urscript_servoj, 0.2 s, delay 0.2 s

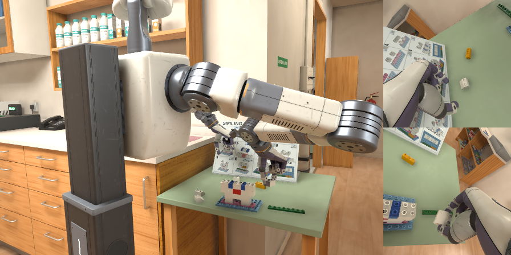R joints 56 63 -85 138 24 -83 90, 414 -223 121, 0 -1 -100, 98 -18 0, 13, tips 15 26 124, 15 66 125, 7 44 67, -9 40 59, -21 40 54. L joints 105 28 -137 83 -37 21 138, 620 110 141, 0 0 -100, -51 86 0, 28, tips 16 -17 124, 15 -76 125, 6 -43 74, -10 -40 66, -21 -40 59. Torso joints 689. Base. Camera -473 -663 447, 74 66 -14, 67 -74 -3
servoj([0.9768, 1.1077, -1.4783, 2.4119, 0.4132, -1.4567, 1.5679]) # right
rq_move(220) # right
set_thumb([0.015, 0.026, 0.124]) # right
set_index([0.015, 0.066, 0.125]) # right
set_middle([0.007, 0.044, 0.067]) # right
set_ring([-0.009, 0.040, 0.059]) # right
set_little([-0.021, 0.040, 0.054]) # right
servoj([1.8401, 0.4802, -2.3907, 1.4402, -0.6451, 0.3689, 2.4020]) # left
rq_move(181) # left
set_thumb([0.016, -0.017, 0.124]) # left
set_index([0.015, -0.076, 0.125]) # left
set_middle([0.006, -0.043, 0.074]) # left
set_ring([-0.010, -0.040, 0.066]) # left
set_little([-0.021, -0.040, 0.059]) # left
set_torso([0.689])
set_base([0.000, 0.000, 0.0000])

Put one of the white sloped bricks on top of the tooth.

servoj([1.0388, 0.9044, -1.5192, 2.3953, 0.4566, -1.3645, 1.3088]) # right
rq_move(254) # right
set_thumb([0.020, 0.067, 0.105]) # right
set_index([0.024, 0.023, 0.101]) # right
set_middle([0.007, 0.044, 0.063]) # right
set_ring([-0.010, 0.041, 0.057]) # right
set_little([-0.021, 0.041, 0.051]) # right
servoj([1.8418, 0.4800, -2.3917, 1.4422, -0.6452, 0.3677, 2.4033]) # left
set_index([0.015, -0.077, 0.125]) # left
set_little([-0.022, -0.039, 0.059]) # left
set_base([0.000, 0.000, 0.0001])
